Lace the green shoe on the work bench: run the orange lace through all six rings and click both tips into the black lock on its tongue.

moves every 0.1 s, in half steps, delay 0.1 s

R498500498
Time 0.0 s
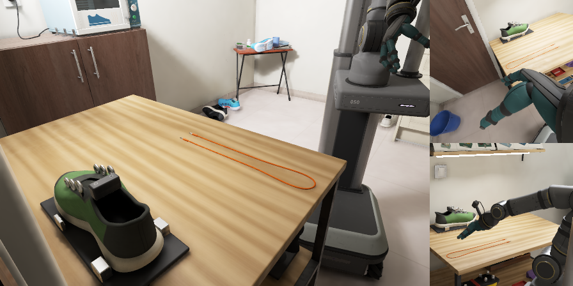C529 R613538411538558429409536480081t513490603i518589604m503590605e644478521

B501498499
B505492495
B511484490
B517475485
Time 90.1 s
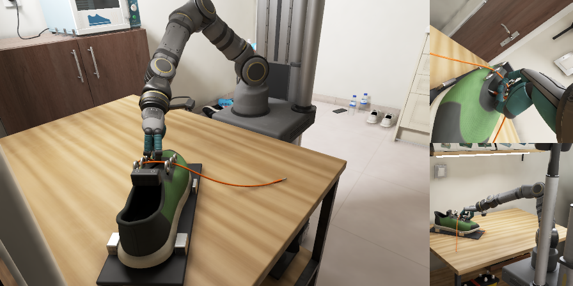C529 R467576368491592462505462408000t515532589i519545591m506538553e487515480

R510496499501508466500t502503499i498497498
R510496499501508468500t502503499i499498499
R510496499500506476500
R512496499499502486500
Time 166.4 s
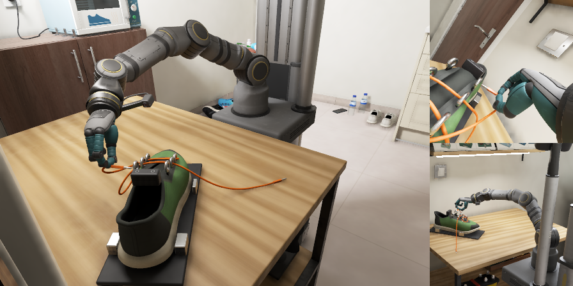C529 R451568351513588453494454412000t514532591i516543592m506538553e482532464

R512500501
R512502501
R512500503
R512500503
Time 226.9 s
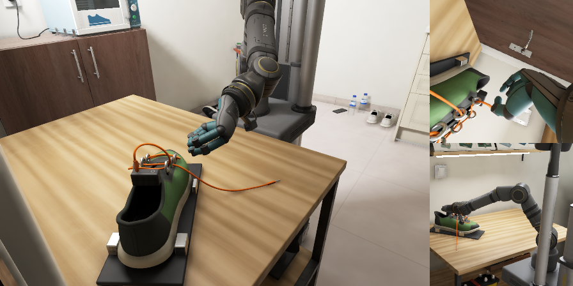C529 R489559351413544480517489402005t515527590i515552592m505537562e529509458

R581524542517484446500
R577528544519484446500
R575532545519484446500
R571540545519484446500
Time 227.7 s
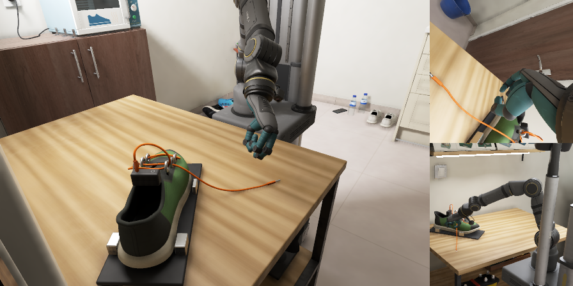C529 R517574367462591482532494405005t515527590i515552592m505537562e524501472

R557558542517484446500
R548560537515486450500
R537562528514488456500
R522552518509490471500
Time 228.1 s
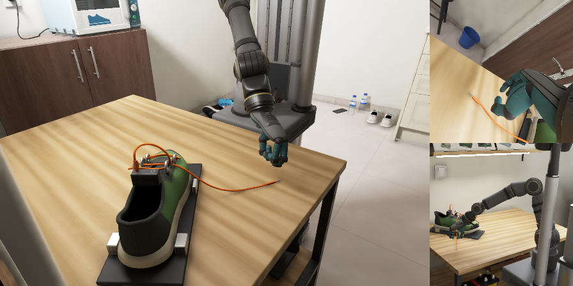C529 R528585375492599489538493408005t515527590i515552592m505537562e514503473

R511540509506494481500
R502522504
R500510502
hold
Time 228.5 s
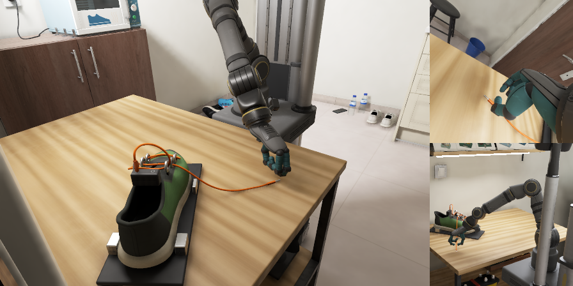C529 R531591377503600493541492409005t515527590i515552592m505537562e504508470

hold
hold
hold
R498500500
R496500498
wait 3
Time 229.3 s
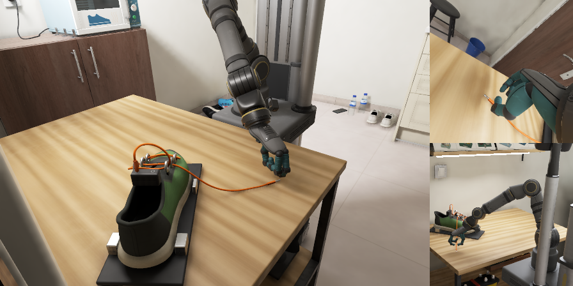C529 R531592377503600493541492409005t515527590i515552592m505537562e504508470

R490510497
R479522492498500500500
R473534489
R473536491
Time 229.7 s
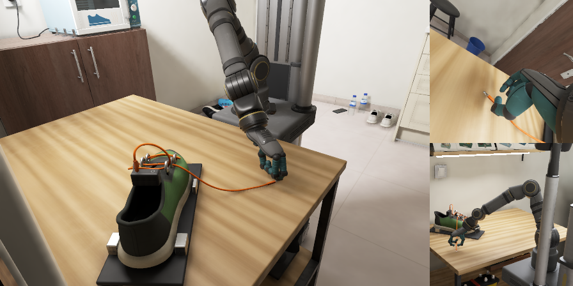C529 R528594376503600492541491409005t515527590i515552592m505537562e503509469

R481530496
R490520497
R498510500
hold
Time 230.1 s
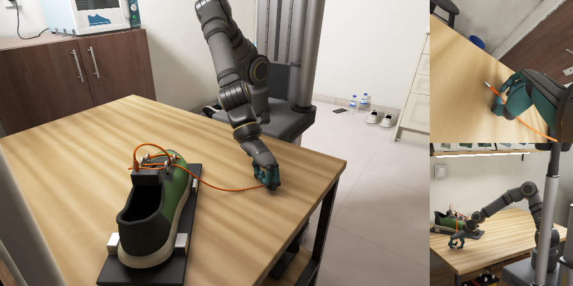C529 R526599374503600492541491409005t515527590i515552592m505537562e499513466

hold
R498502500t500501501i500497500
Rt500503501i500495500
hold
Rt500503501i501495500
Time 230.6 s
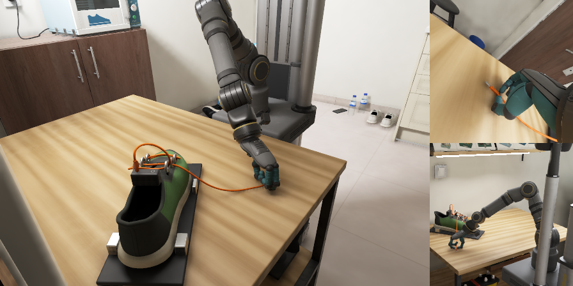C529 R526599375503600492541491409002t514528590i515549592m505537562e499513466

Rt500503501i501495500
Ri501495500
Rt500503500
Rt500504500i499500500
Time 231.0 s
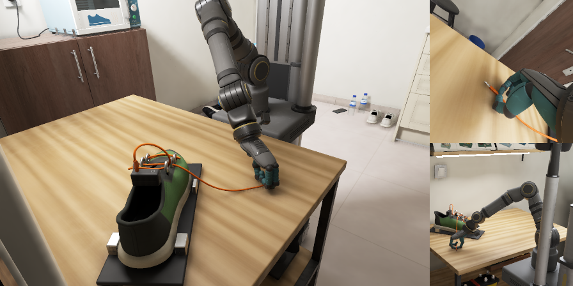C529 R526599374503600492541491409000t514531591i516544592m505537563e499513466

Rt501503498i501496497m500500499
Rt502510494i502489493m500500498
Rt503516489i504483488m500500497
Rt503517489i504483487m500500497
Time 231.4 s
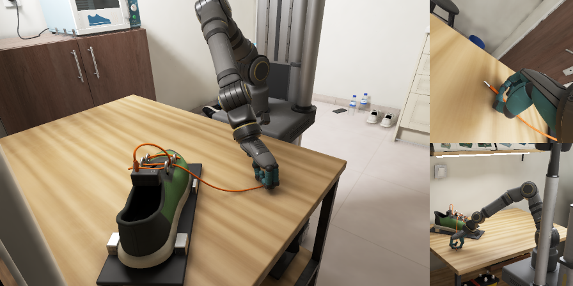C529 R526599374503600492541491409000t515532590i516543591m506537561e499513466

Rm500500497
Rt503518488m500500497
hold
Rm500500497
hold
Rm500500498
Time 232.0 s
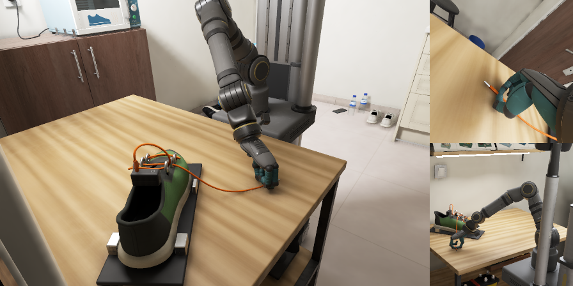C529 R526599374503600492541491409000t515532590i516543591m506537556e499513466

R500500500i504483487m500500498
R498492500
R498480498500500502500m500501498
R489460493497502508500t503517489i504484488
R480444486494504519500t502513493i503488492
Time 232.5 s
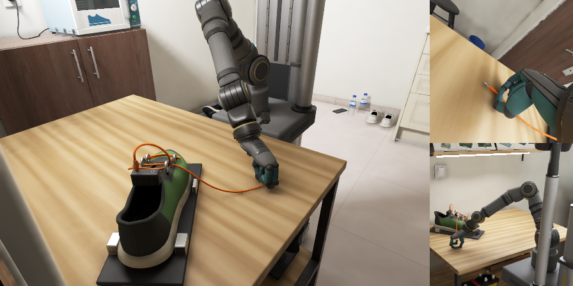C529 R525598374503600492541491409000t515532590i516543592m506537553e499512467

R468434477491508531500t501509495i502491494m500501499
R459428468490510541500
R452424463489512547500
R450422461487512548500t502511494i503489493
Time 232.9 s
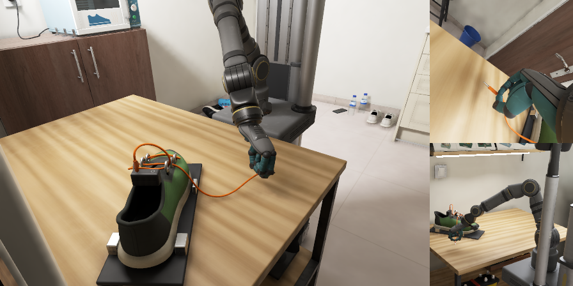C529 R520588371487598488538494408000t515532591i516543592m506538552e510506469

R448422463485512550500t502513492i503487491m500499501
R448424461485514550500t502515491i503486489
R448426461485514550500t503517490i504485488
R446428459487514550500t503518488i504483486
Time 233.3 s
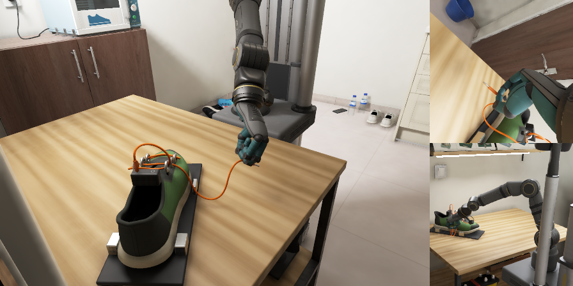C529 R510574363457589482533497406000t515532591i516543592m506538553e523503469

R439432458487512550500t503517490i504484488
R437438456487512550500t502514491i503487490
R433442457485512550500t502512493i503488492m500500501e517518466
R433444457485514550500t502513492i503487491m500500502
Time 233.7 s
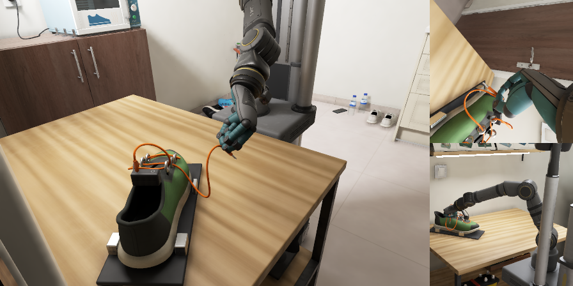C529 R499561356432571480526498404000t515532591i516543592m506538553e529504465

R431446457485514552500t502514492i503487490
R431452457487512550500t502514491
R432466461487512550500t502515491i503486489
R430482467489510545500t502515490
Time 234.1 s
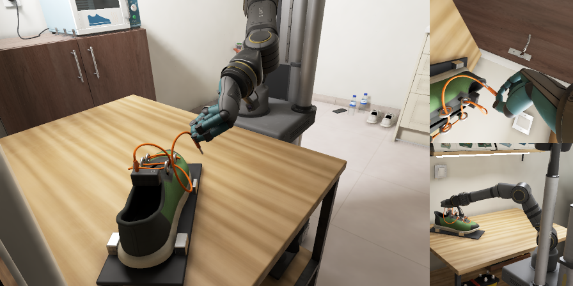C529 R487551348413545481519496402000t515532591i516543592m506538555e531509458

R435502476490510539500t502516490i503485488
R444514486491508533500t502516489m500500499
R459518492492506525500t503517489i504484487
R472514497496502517500
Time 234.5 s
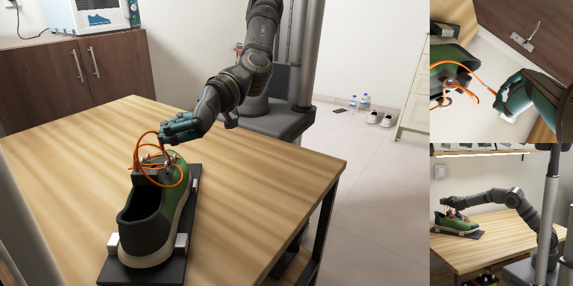C529 R476549343404522485514494401000t515533591i516543592m506538555e533515450

Rt502516490i503485488m500500499
R492502501t502512493i503489492m500500498
Rt501509495i502491494
hold
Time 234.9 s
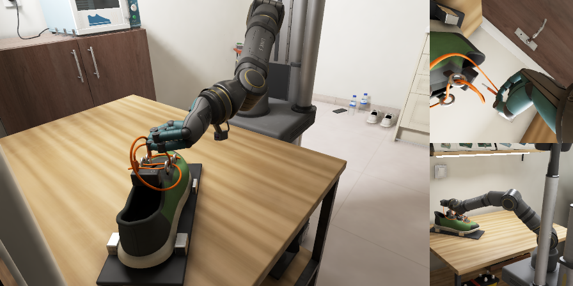C529 R472550343402514485514493401000t515533591i516543592m506538553e533518448

hold
Ri502490493
hold
R498500502m500500501
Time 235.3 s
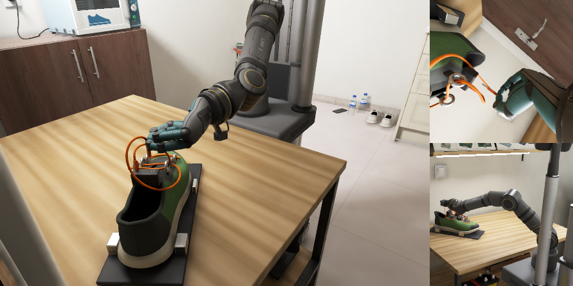C529 R472550343402514485514493401000t514532591i516543592m506538552e533518448

hold
hold
hold
R498504502498502500500
R498508500498502502500
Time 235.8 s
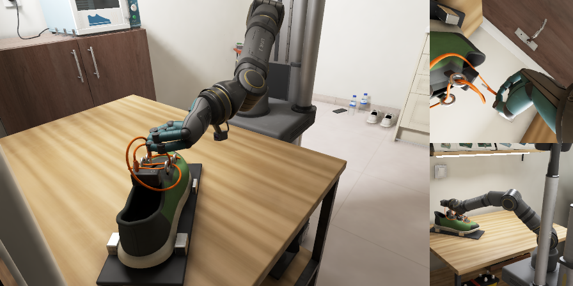C529 R472550343402514485514493401000t515532591i516543592m506538553e533518448

R498512500496502502500
R500510500
R500506500
hold
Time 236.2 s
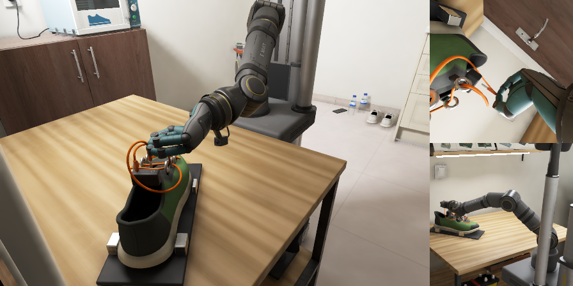C529 R472552343402513486513491401000t515532591i516543592m506538553e533519447

R498500500
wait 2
R498502502
R498506502
R498510502
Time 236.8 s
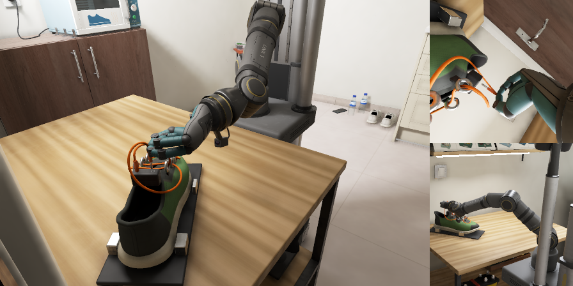C529 R472553343402513486513491401000t515532591i516543592m506538553e533519447

R498512502
hold
R498504500
R498502500
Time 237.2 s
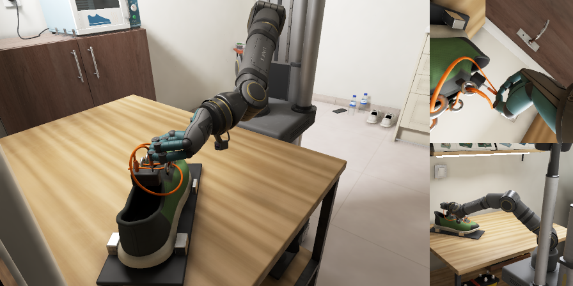C529 R472554343402513486513491401000t515532591i516543592m506538553e533520446

hold
hold
R498502502t502512493i503488491
R498504500t502514491i503486489
R498508500t502516490i503485488
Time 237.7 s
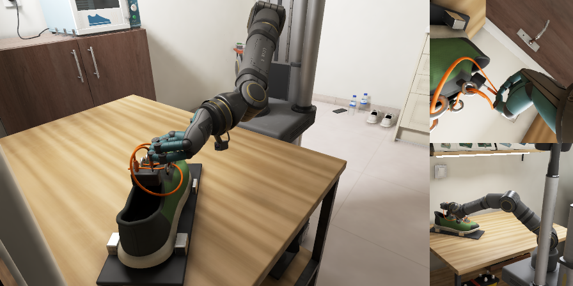C529 R472555343402513486513491401000t515532591i516543592m506538553e533520446

R498514500t503518488i504484486
R498518500t503519487i504482485
R498518500
R500518500
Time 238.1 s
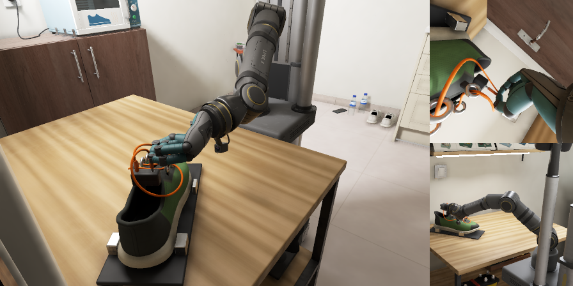C529 R472556343402512486513491401000t514533591i516543592m506538553e533520446

R500520500
Rt503517489i504484487
Rt502515491i503486489
R498510500t502512492i503487490m500500501
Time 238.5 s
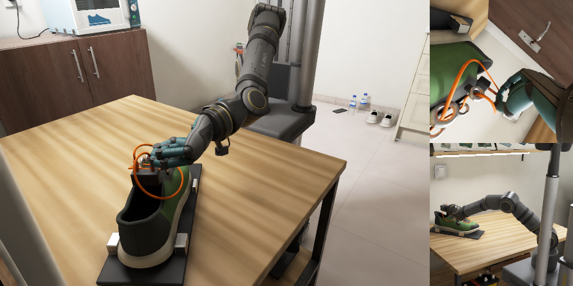C529 R472557343402512486513491401000t514533591i516543592m506538553e533521445

Rt502513492m500500502
Rt502514491
Ri503486489
R498506500t503515490
R498504500i504485488
R498500500t503516489i504484487
R498496500m500500499
Rt503517489
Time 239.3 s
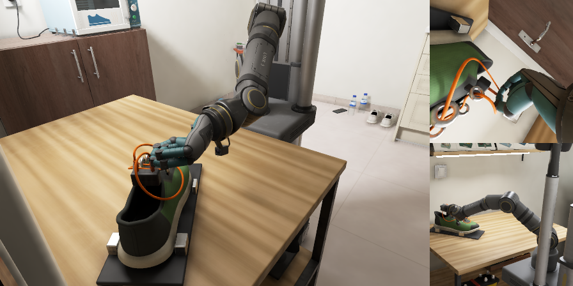C529 R472557343402513486513491401000t514533591i516543592m506538555e533521445

hold
Rt502513492i503487490m500500499
Rt501509494i502490493
Rt502511493i503488492
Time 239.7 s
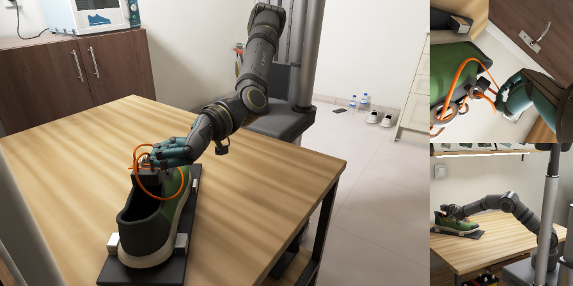C529 R472557343402513486513492401000t515533591i516543593m506538553e533520445

Rt502513492i503487490
Rt502515490i503485488
Rt503518488i504483486
R498498502t503519486i504482484
R498500502t503519487i504482485
Rt502514491i503488490m500500502
Rt500503496i500500496m499499506
Rt500495499i499508499m499499507
R498500500t500493500i499509500m500500503
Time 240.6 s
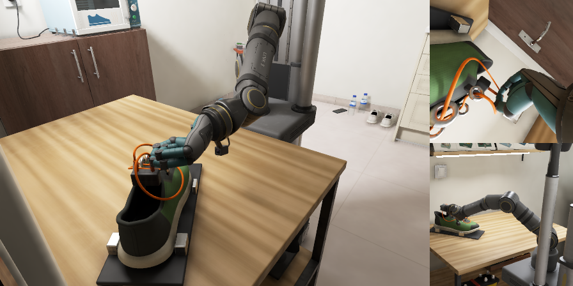C529 R472557343402513486513491401000t514533590i516544591m505537557e533521445

Rt500492501i499509501m500500502
Rt500496501i499504501m500500502
Rt500499500i500501500m500500502
R500500502t500501500m500500502
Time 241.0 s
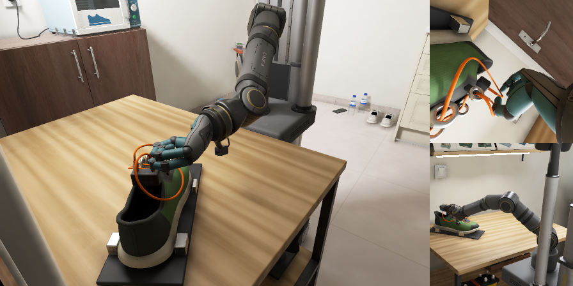C529 R472557343402513486513491401006t514526591i515553592m505536561e533521445

R506496503m500500502
R515492505i500499500
R531484505
R541478506500500496500
R543474508502500484500
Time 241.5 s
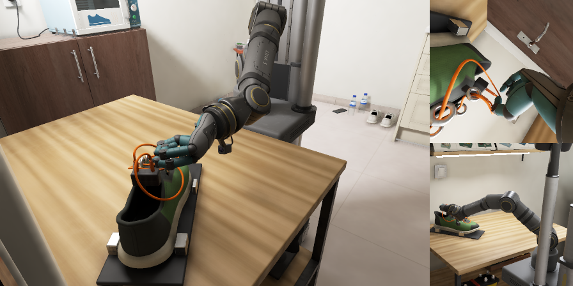C529 R475556343402513486513491401005t514527590i515552592m505536562e534520446

R539470508505502469500
R529468507507502455500
R524466504506500445500
R519464504508500439500
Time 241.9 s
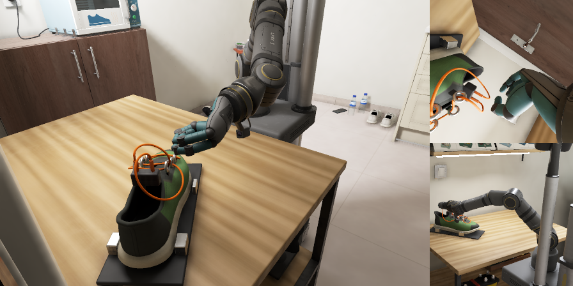C529 R482552344405528488511492401005t514527590i515552592m505536562e534515450

R518464502508500437500
R519464504508500437500
R516470502508498441500
R512474503505498451500
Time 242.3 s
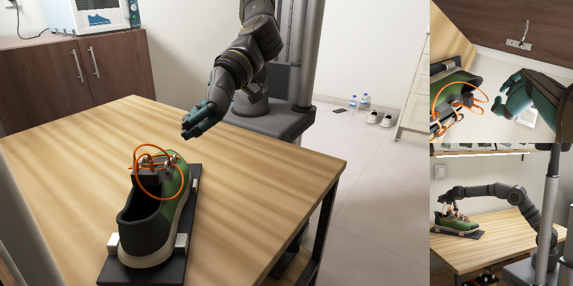C529 R486547345422561490507493401005t514527590i515552592m505536562e527512453

R508484501504498465500
R504490502
R500496502501500492500
hold
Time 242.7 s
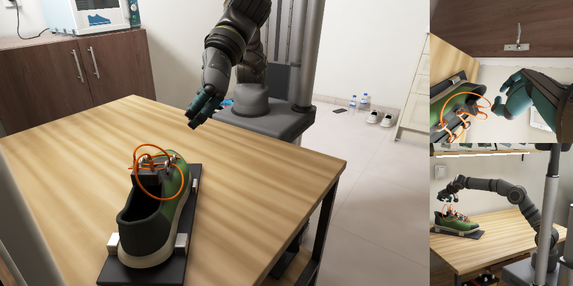C529 R489544345439578491507495400005t514527590i515552592m505536562e522513453

R498500502
hold
hold
hold
